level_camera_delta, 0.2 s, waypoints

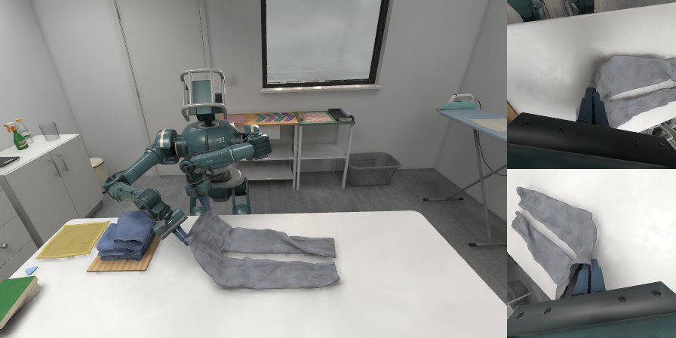R -269 653 695, 50 86 -7, -71 36 -61, 2. L -230 650 896, 25 96 -11, 88 -27 -39, 2. Base. Camera 803, -2 46 89, 100 4 0

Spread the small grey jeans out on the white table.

R515500503500497500499 L509499504500497500498 B504499488
